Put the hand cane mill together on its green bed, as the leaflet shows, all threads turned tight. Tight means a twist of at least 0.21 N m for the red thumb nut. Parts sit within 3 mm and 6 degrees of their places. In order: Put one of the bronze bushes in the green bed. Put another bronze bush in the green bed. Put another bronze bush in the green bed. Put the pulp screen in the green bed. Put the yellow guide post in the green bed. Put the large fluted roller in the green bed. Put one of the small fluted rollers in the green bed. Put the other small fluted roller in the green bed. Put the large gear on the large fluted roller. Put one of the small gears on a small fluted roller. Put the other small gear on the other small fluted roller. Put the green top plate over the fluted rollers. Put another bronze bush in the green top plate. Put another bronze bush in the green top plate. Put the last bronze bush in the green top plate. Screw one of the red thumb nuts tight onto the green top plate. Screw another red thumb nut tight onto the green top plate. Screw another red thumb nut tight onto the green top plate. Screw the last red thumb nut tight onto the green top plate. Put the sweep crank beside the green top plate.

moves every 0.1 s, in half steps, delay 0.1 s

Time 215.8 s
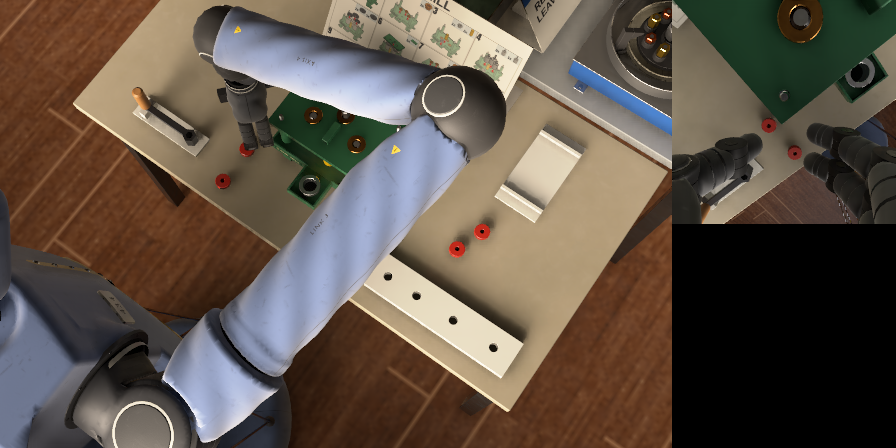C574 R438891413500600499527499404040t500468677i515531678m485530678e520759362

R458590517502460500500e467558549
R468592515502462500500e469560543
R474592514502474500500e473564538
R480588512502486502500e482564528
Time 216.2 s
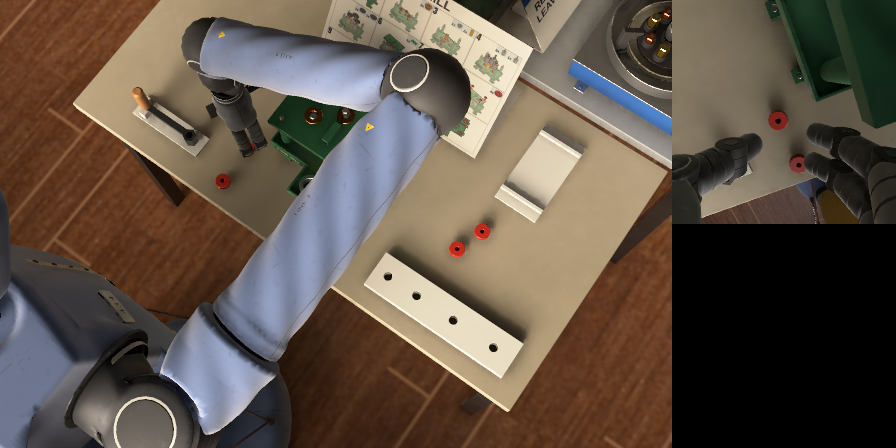C574 R431909417501600499550499413040t500468677i515531678m485530678e514768370

R486568506e488554518
R492546502502498500500e498542508
R496524500e500524504
hold
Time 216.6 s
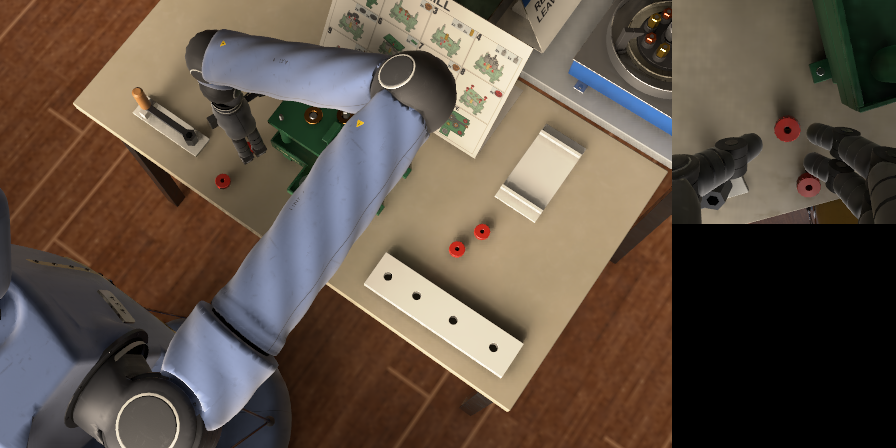C574 R428923418500600500554500416040t500468677i515531678m485530678e510780375

hold
hold
R500516498
R500534496
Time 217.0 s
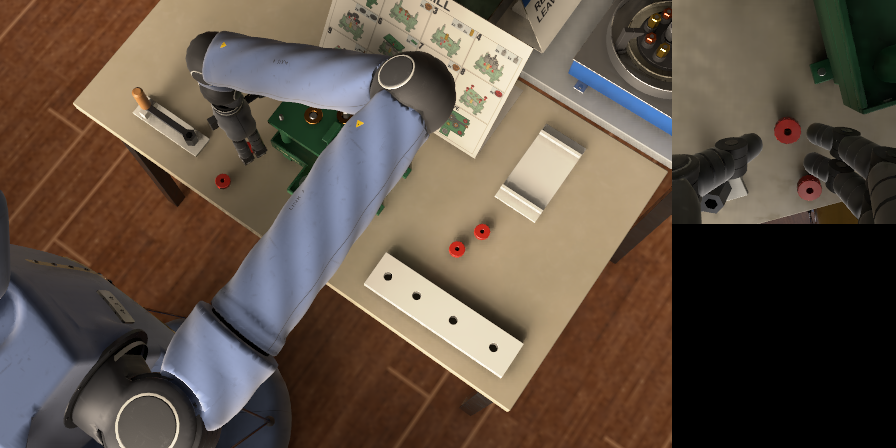C574 R429923418500600500554500416040t500468677i515531678m485530678e510780375

R500542496
R498536498
R498528498
R498518498
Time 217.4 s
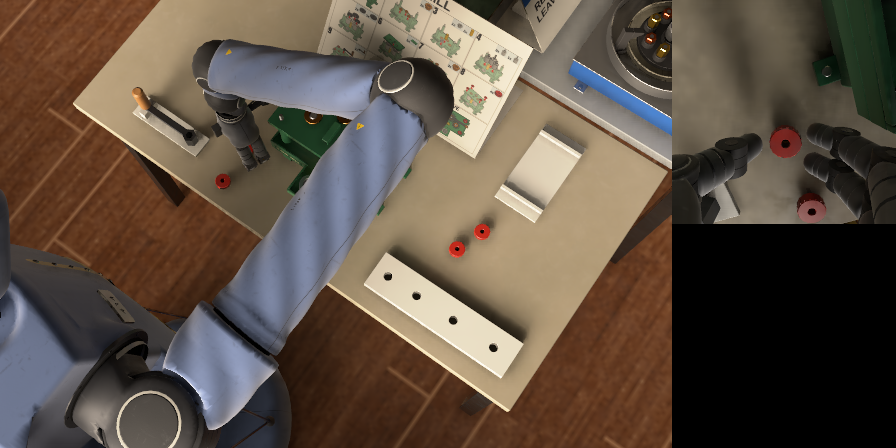C574 R429932417500600500554500416040t500468677i515531678m485530678e510787376

R498506500
R498500500
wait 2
R498498500t500509500i500491500m500492500
Rt500512500i500488500m500489500
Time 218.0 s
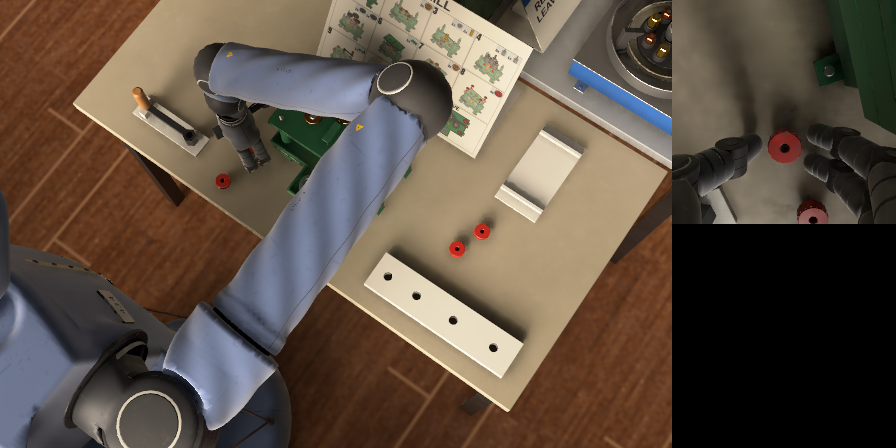C574 R429933417500600500554500416039t500468677i515530678m485530678e510788376

Rt500511500i500488500m500488500
Rt500505498i500496499m500497499
R498498500t500511495i500493497m500493497
Rt500518492i500488495m500488495
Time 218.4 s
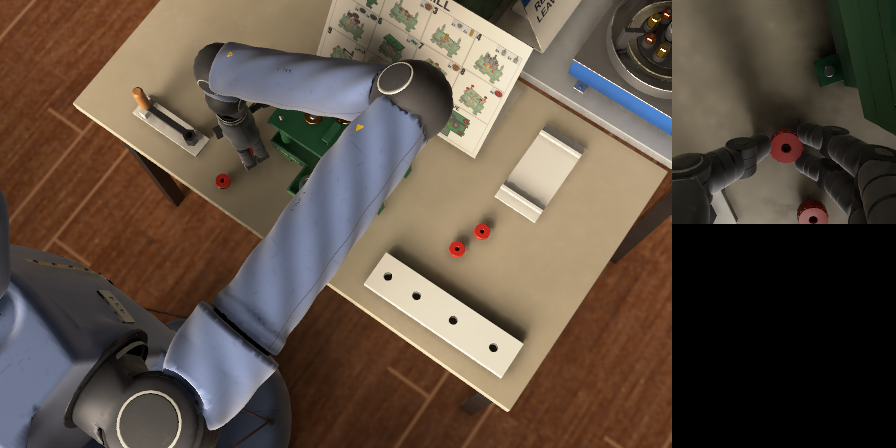C574 R429933417500600500554500416023t500477677i515522678m485522678e510788376

Ri500487495m500487495
Rt500518493i500485495m500486495
hold
R498496500m500486495
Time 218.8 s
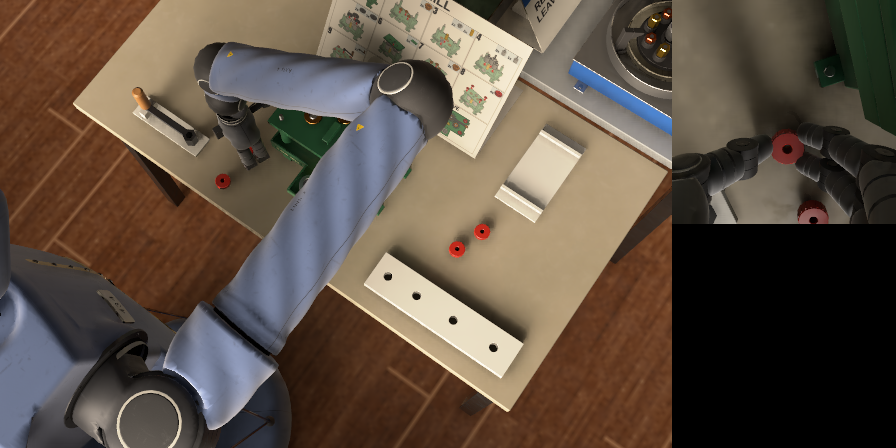C574 R429933418500600500554500416020t500479676i515521678m485522677e510788376

R498486500
R498472500
R498450498
R498430498
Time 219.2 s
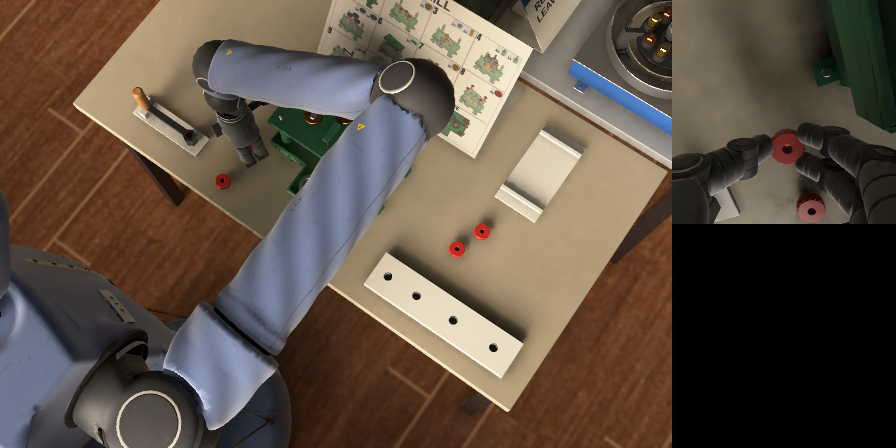C574 R429929418500600500554500416020t500479676i515521678m485522677e510786376

R500412498e508432484
R502400498
R502392496
R502392498
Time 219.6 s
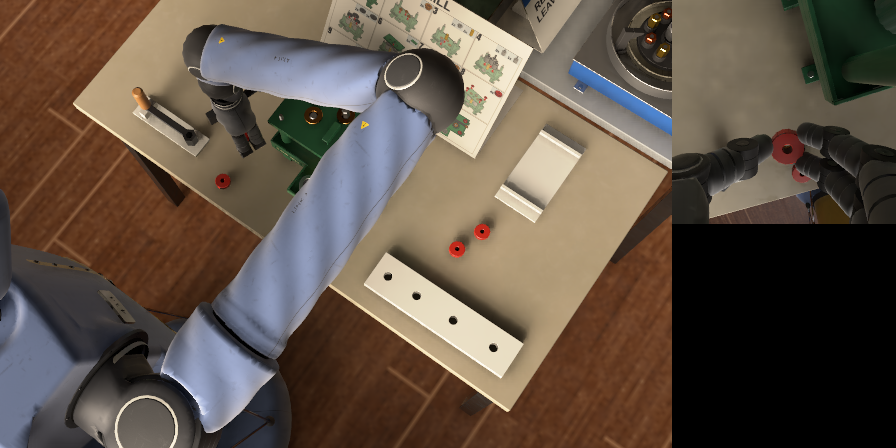C574 R430907417500600501554501416020t500479676i515521678m485522677e513769371

R504394498
R506396498498496500500e507426470
R514402502498480500500
R524412508500462500500
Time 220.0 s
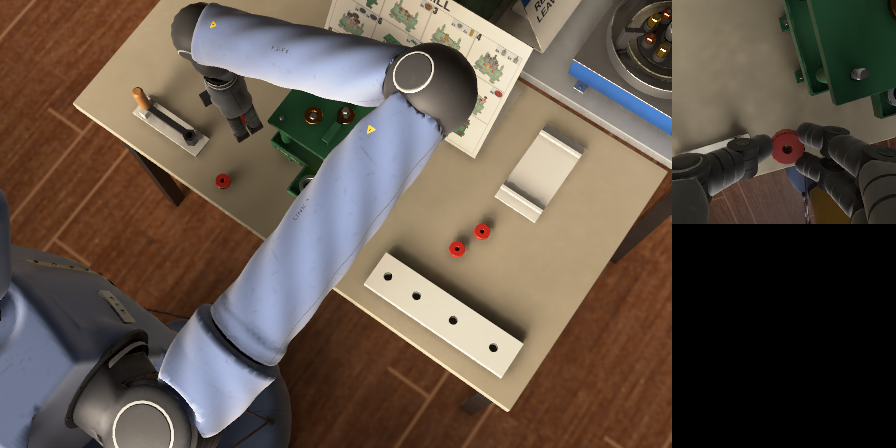C574 R432885417500600501559501419020t500479676i515521678m485522677e515752364

R536432515500444500500
R546448519498432500500
R554464525498426500500e507458470
R562476527500426500500
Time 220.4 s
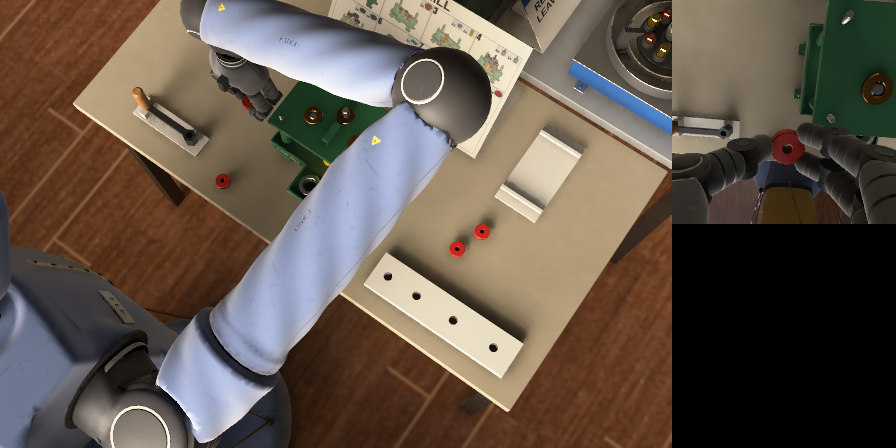C574 R442873421500600500589500455020t500479676i515521678m485522677e517741356

R564488529500426500500
R564494529502426500500
R564500529502426498500
R564500529502428498500e500482488
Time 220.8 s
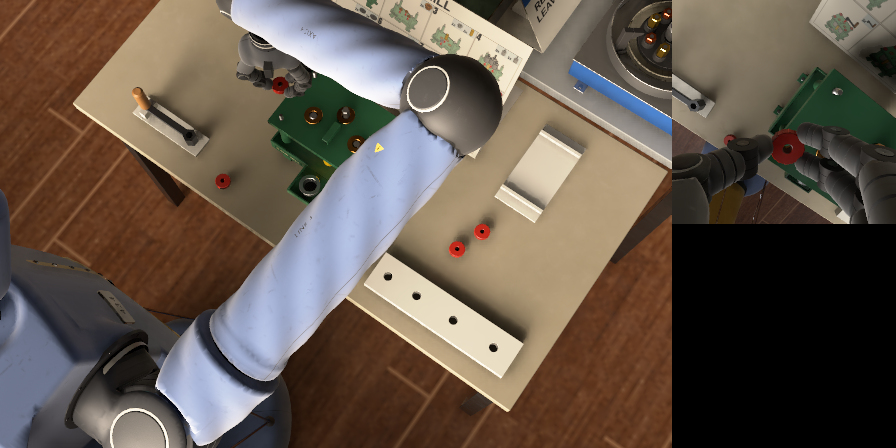C574 R457872427500600500600500509020t500479676i515521678m485522677e519737351

R565504531500430500500e498484492
R562508529500436500500
R546518521502460498500
R528524512502484498500
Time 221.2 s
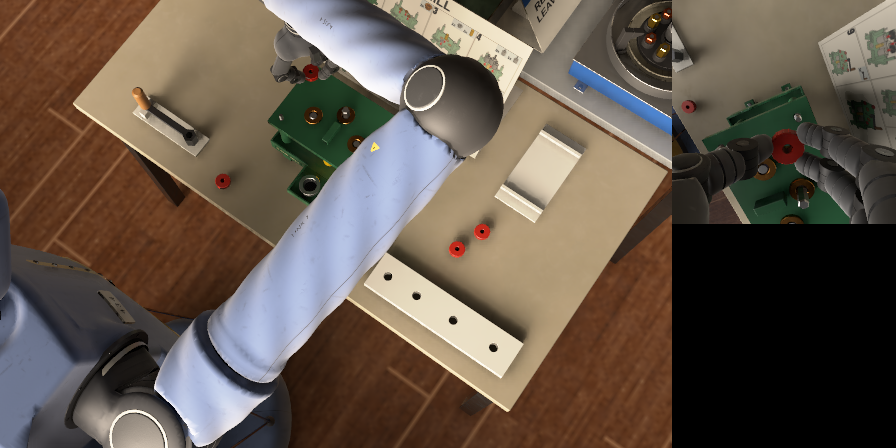C574 R470874433500600500586501551020t500479676i515521678m485522677e518735350

R512516504
hold
hold
hold
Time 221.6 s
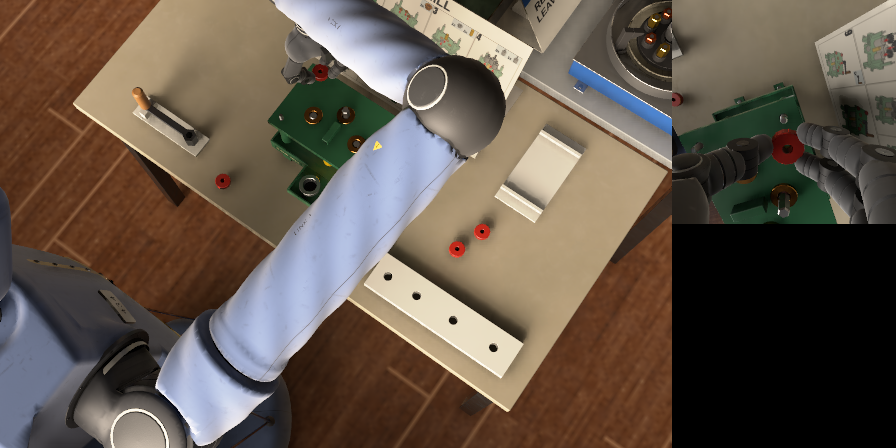C574 R472877434500600500585500552020t500479676i515521678m485522677e519736351

hold
R486504512
R476510524
R480514518
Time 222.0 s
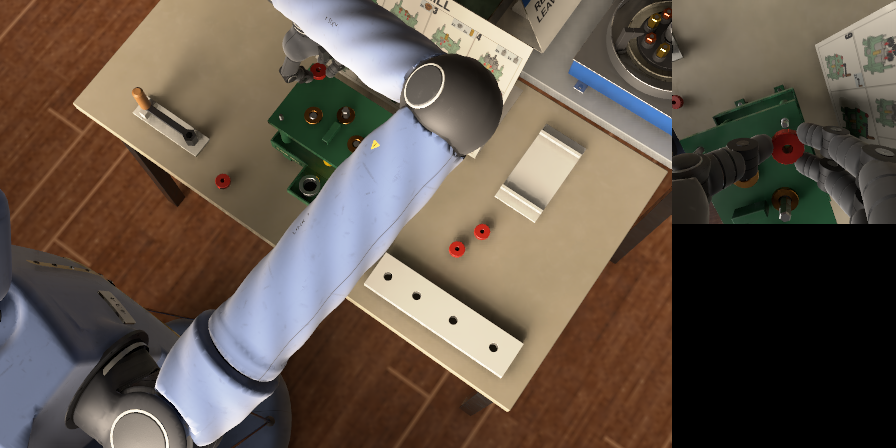C574 R469878436500600500586500552020t500479676i515521678m485522677e517737354

R492512506
R498508498
R498504498
R498504500
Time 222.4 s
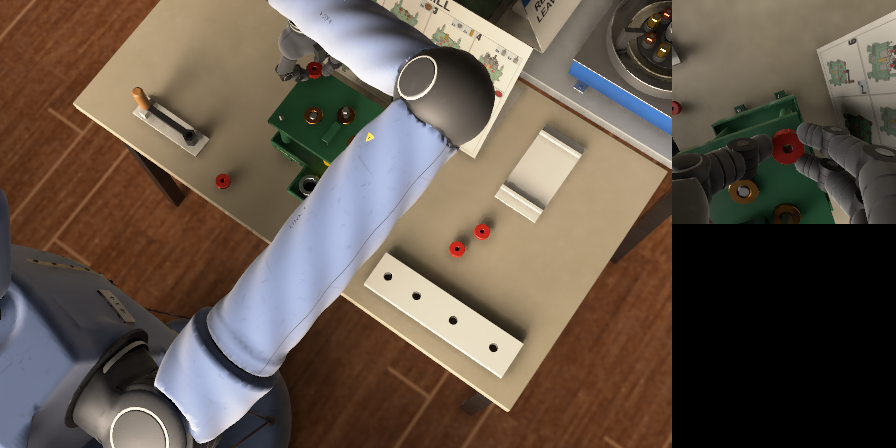C574 R469881437500600500586500552020t500479676i515521678m485522677e517739355

R496506500
R496504500
Rt500517494i500485494m500485495
hold
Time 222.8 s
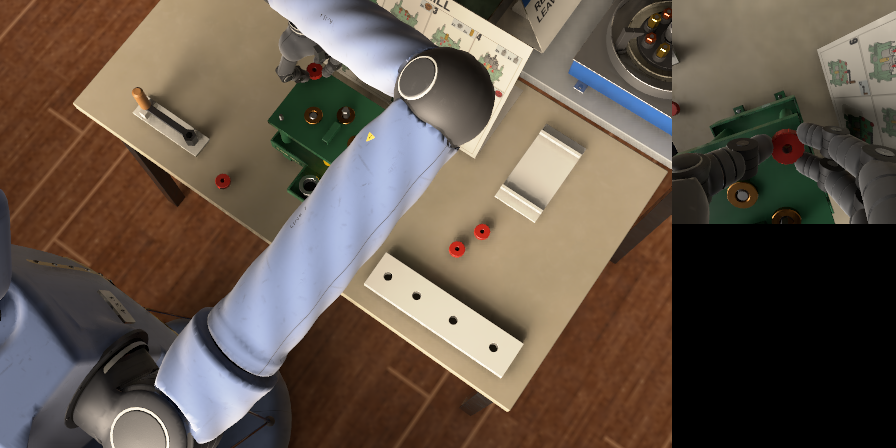C574 R469882437500600500586500552020t500479676i515521678m485522677e517740356

hold
R496502500
R498506500
R498508500
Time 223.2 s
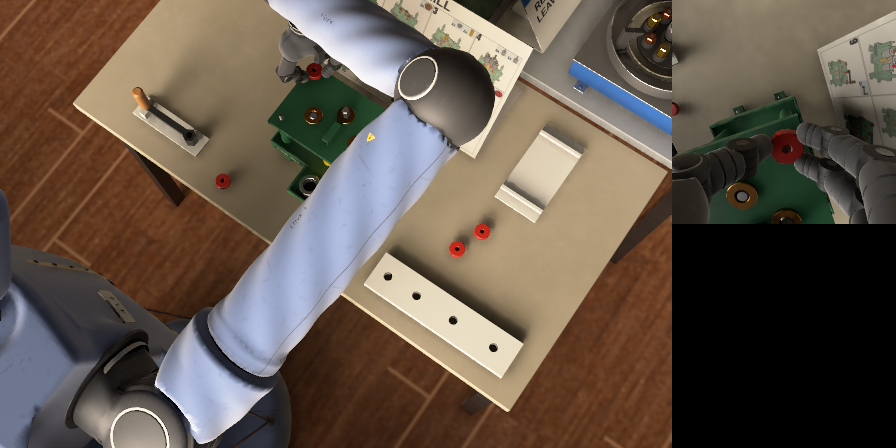C574 R469883437500600500586500552020t500478676i515521677m485521677e517740356

R496506500500506500500
R496502500500540500500
R496502502500580500500
R496502502500598500500e522540498
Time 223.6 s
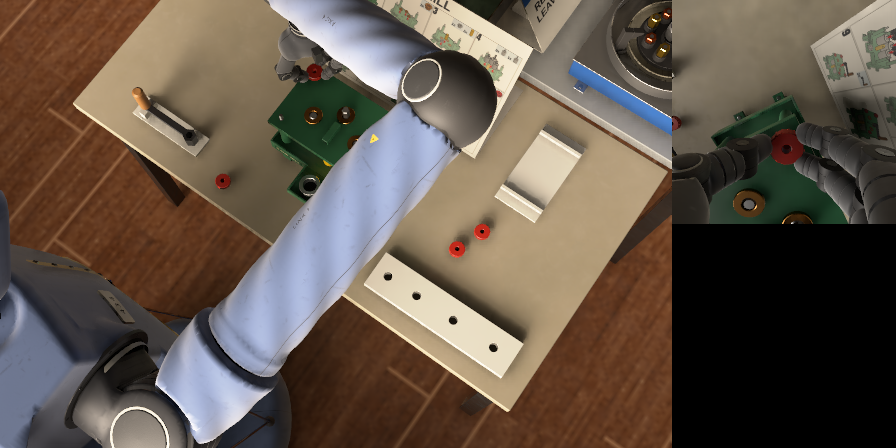C574 R468883437500600500597500525020t500478676i515520677m485521677e519744356

R496502502500602500500
R496502504500602500500
R498502504498602500500
R498500504498602500500e514538502
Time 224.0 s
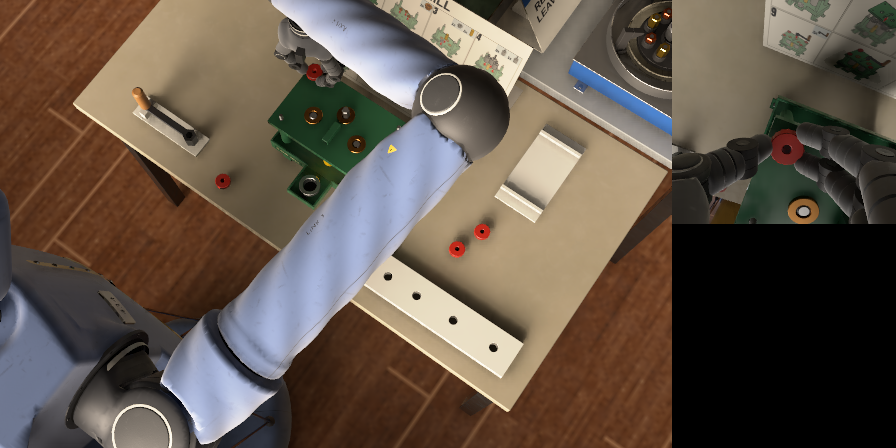C574 R468883438500600500592500460020t500478676i515520677m485521677e523750355

R498502504500602498500
R498500504500602498500
R500500504500602500500
R500500502500602500500e512534500
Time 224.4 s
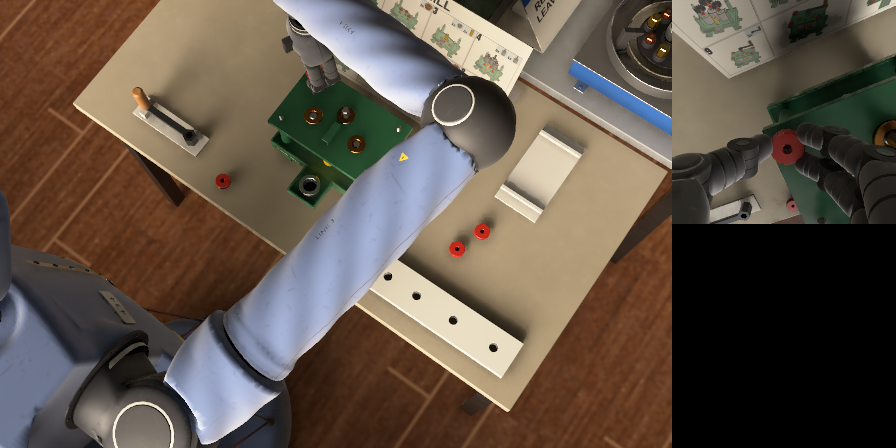C574 R469883438500600500530500405020t500479676i515521677m485522677e527760354

R500500502500602500500
R500500502498602498500
R500500502498602498500
R500502502500600500500e510532498
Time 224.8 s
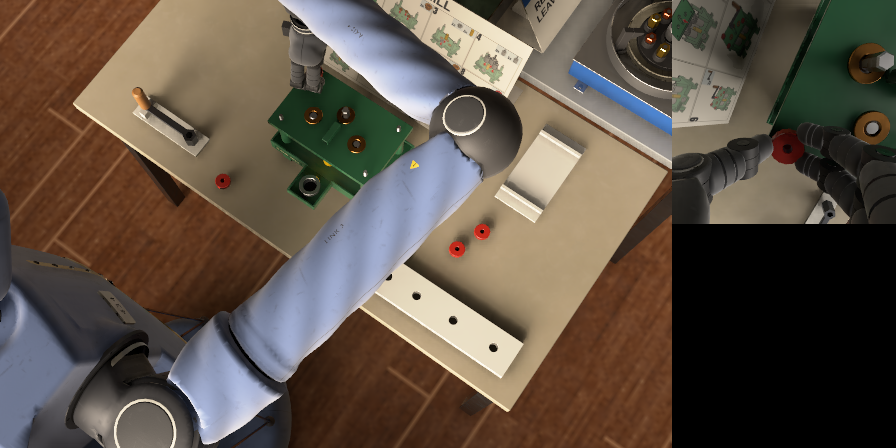C574 R469883438500600500457500410020t500479676i515521677m485522677e529766354

R500500500500598500500
R500500500500598498500
R502500500500598498500
R500500500500598500500
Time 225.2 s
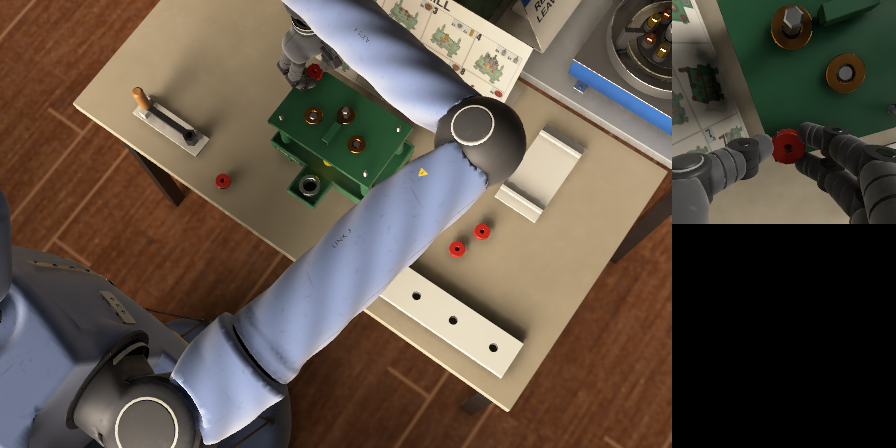C574 R470883438500600500408500461020t500479676i515521677m485522677e531772353

R500500500498598500500e506530500
R500500500498596498500e502516502
R500500500500594498500e496488502
R498500500500590498500e498490500
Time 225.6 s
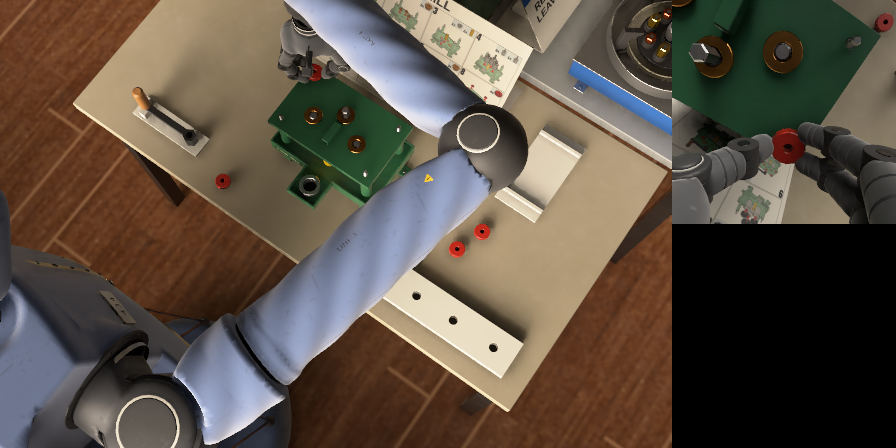C574 R470884437500600500403500523020t500479676i515521677m485522677e532775353

R500500500500588500500
R500500500500586500500e506524498
R500500500500586500500e500500500
R498500500498590500500e496486502
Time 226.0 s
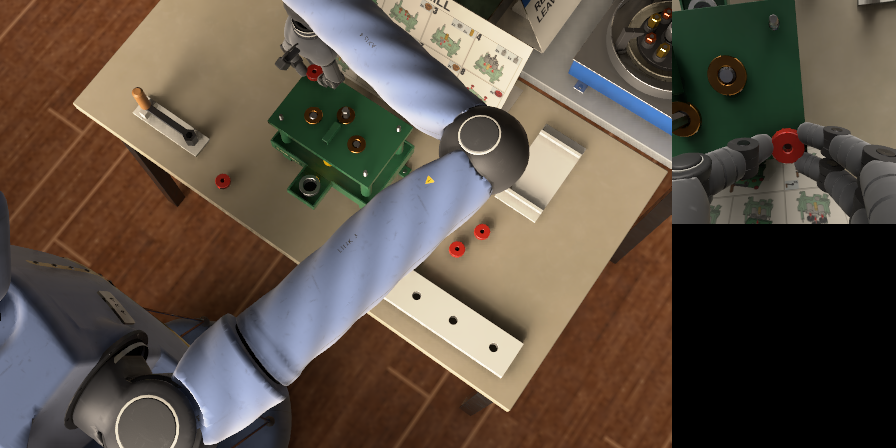C574 R469884437499600500442500582020t500479676i515521677m485521677e533775353

R498500500498596498500
R498500500500596498500e504516498
R498500500500592500500
R498500500500590500500e504522500
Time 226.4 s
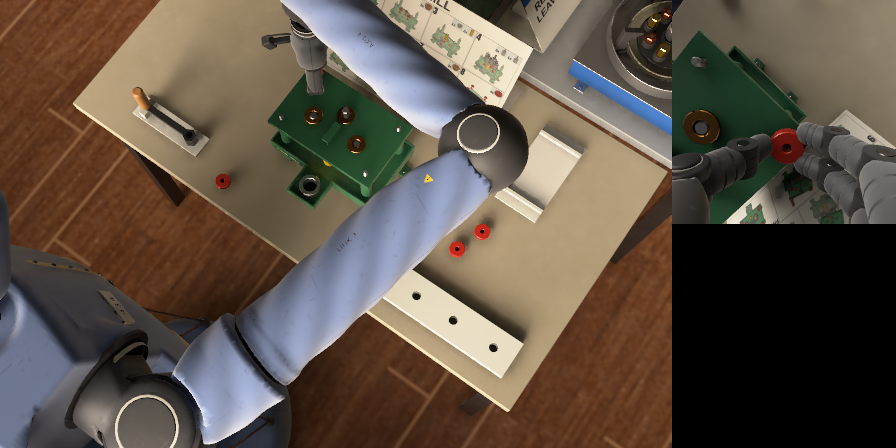C574 R469884437499600500508500600020t500479676i515521677m485521677e533776352

R498500500500568500500e500500500
R500500500500534498500
hold
hold
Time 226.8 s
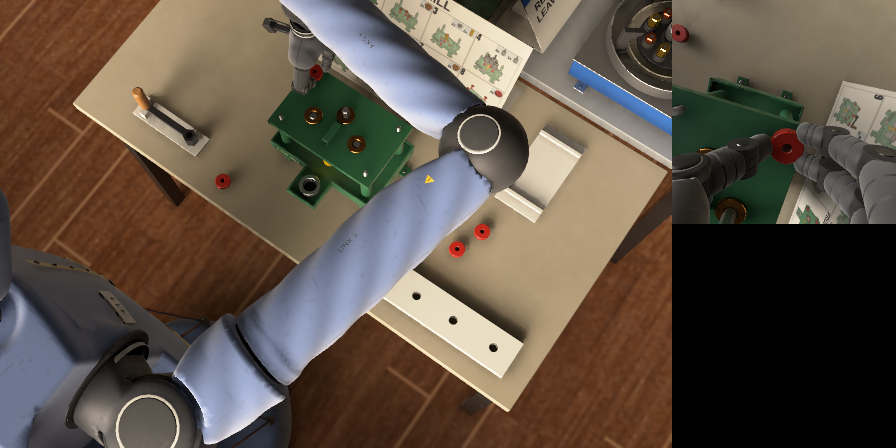C574 R469884437500600500538500592020t500478676i515521677m485521677e533776353

R502496502t500514495i500489497m500490497e498496502
R502494504t500505498i500496499m500497499e496484502
Rt500499500i500501500m500501500e496486502
R502496502500494500500t500499500i500503500m500503500e496484500
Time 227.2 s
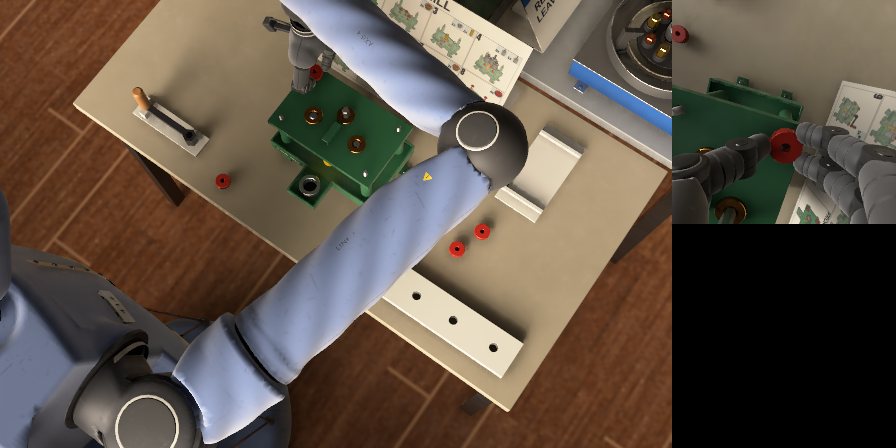C574 R469883437500600500538500593022t500476677i515521678m485521677e532773353

R502496502500466500500t500498500i500504500m500504500e494472500
R500496502500436500500t500498499i500505500m500504500
R498496502502418500500i500502500e492474502
R498496502502410500500i500501500m500501500
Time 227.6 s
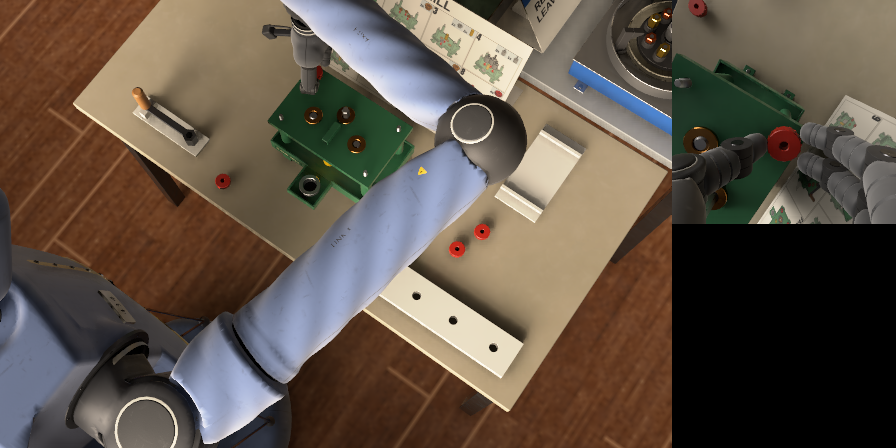C574 R470883437500600500498500600030t500473677i515525678m485525677e530767353

R498496500502406500500
R498498500500404500500e490476504
R498496502500404500500
R496496502500404500500t500499500i500501500m500501500e486472506
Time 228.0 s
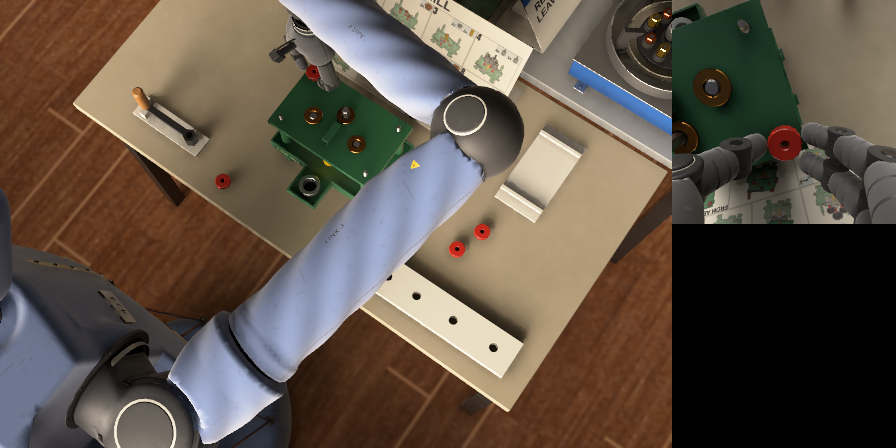C574 R470883438500600500440500580030t500473676i515525678m485525677e529763354

R496498500502402500500
R496498500502402500500e486470504
R496498500500406500500i500501500e490482504
R496496500500412500500m500501500
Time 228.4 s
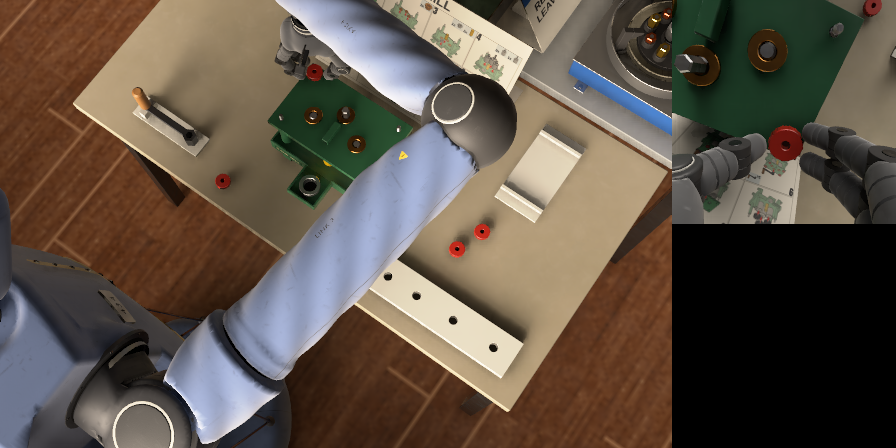C574 R469883438500600500401500511032t500472676i515526678m485526677e525755355

R496498498500412500500
R496496500502406500500
R494496500502400500500
R496498498500400500500e480470506
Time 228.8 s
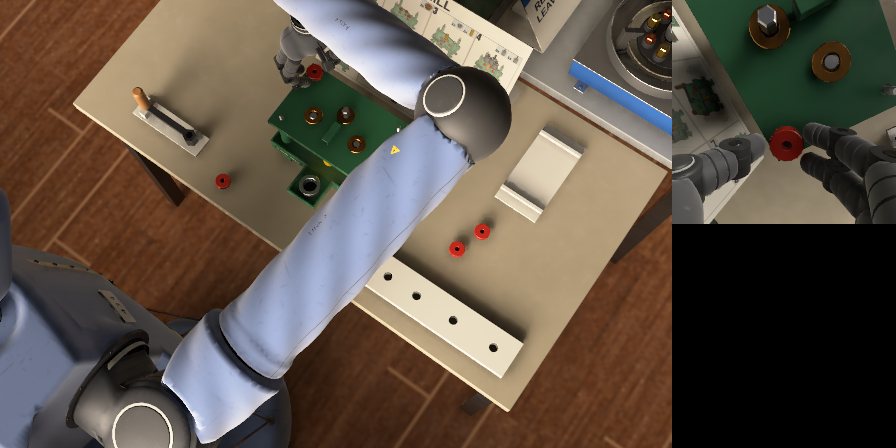C574 R469883438500600500417500444033t500472676i515527678m485527677e523750355

R496498500500400500500
R496496500502400500500e478466506
R496496498502400500500
R498496498502400500500
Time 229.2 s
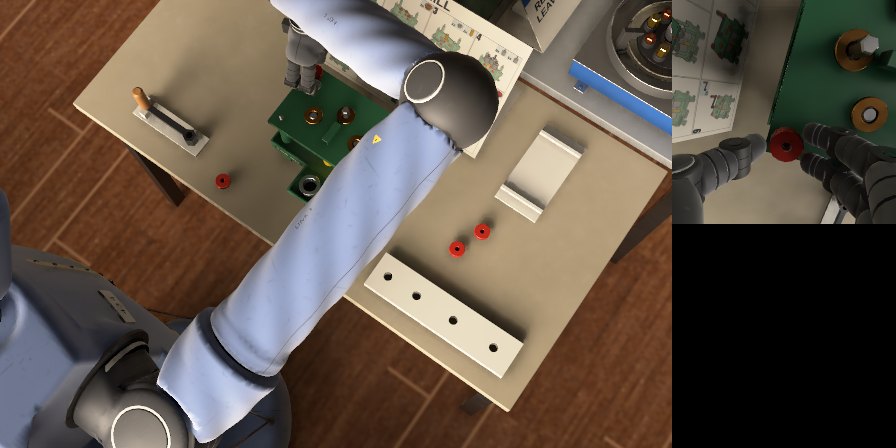C574 R469883438500600500479500402033t500472676i515527678m485527677e517742356

R498498498500400500500e476470506
R496498498500400500500
R496498498502398500500e470468505
R496498498502400502500
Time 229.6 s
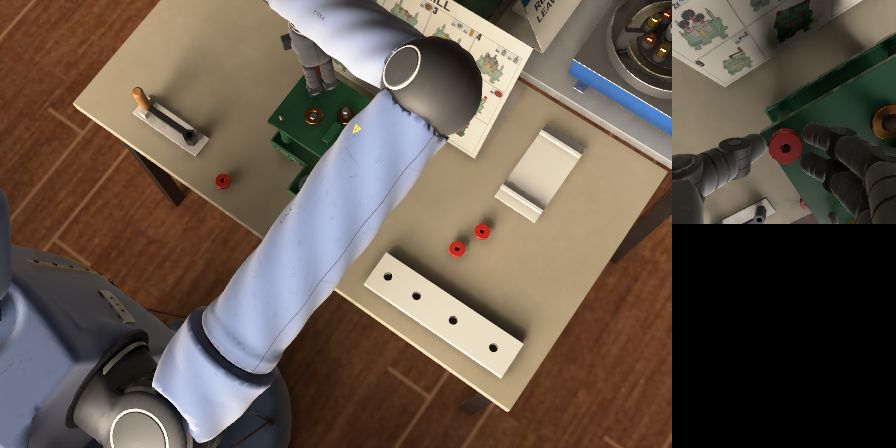C574 R469883438501600500543500410033t500472676i515527678m485527677e513736357

R496496498500400502500
R498496498500400500500e466468509
R498496500502400500500
R498498498502400500500
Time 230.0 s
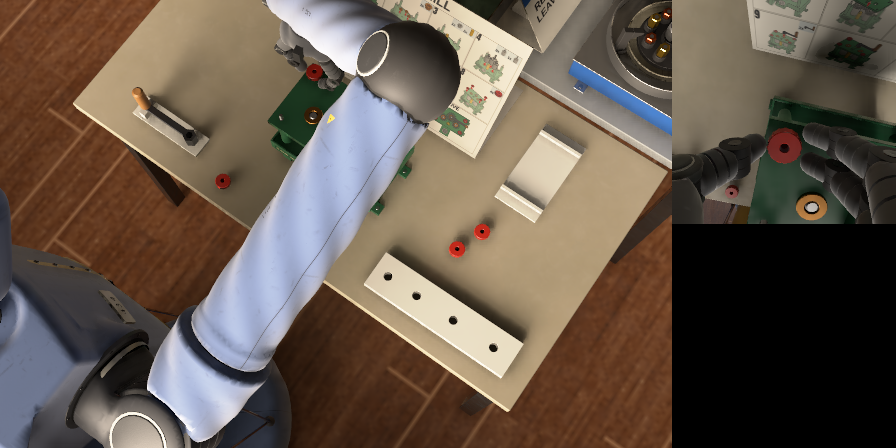C574 R469883437500600500593500464033t500472676i515527678m485527677e506728358

R500498498502398500500e462472509
R498498500500396500500
R498496500500406500500
R498498498500444500500
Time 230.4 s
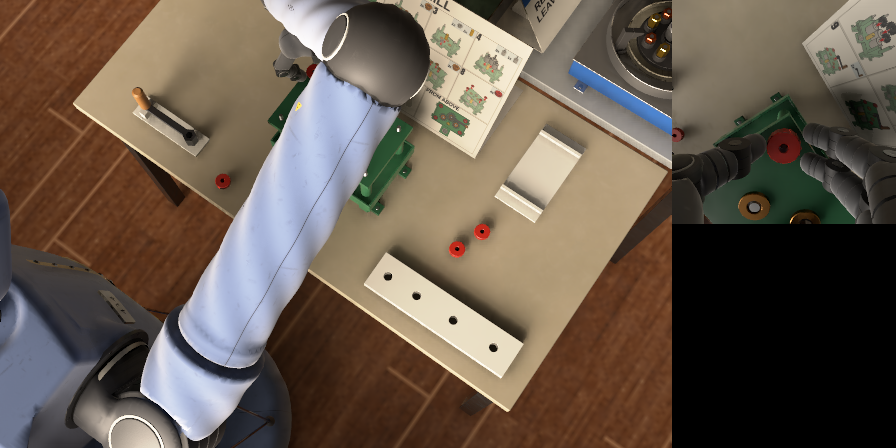C574 R469883437500600500589500546033t500472676i515527678m485527677e495720360

hold
hold
hold
R496498500500500500500t500504500i500496500m500496500
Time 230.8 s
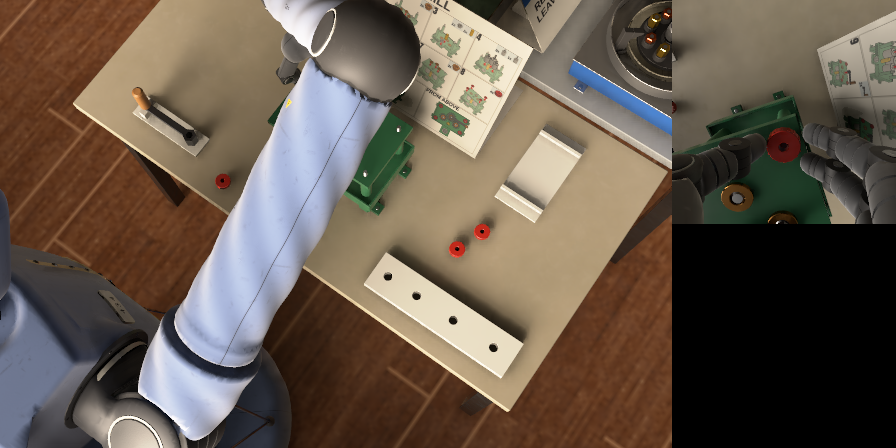C574 R470883437500600500585500553033t500472676i515527678m485527677e494719360

Re516516500
Rt500504500i500496500
R498498500500506500500t500498500i500496500m500496500e518518500
R498498500500540500500t500498500i500496500e536532497
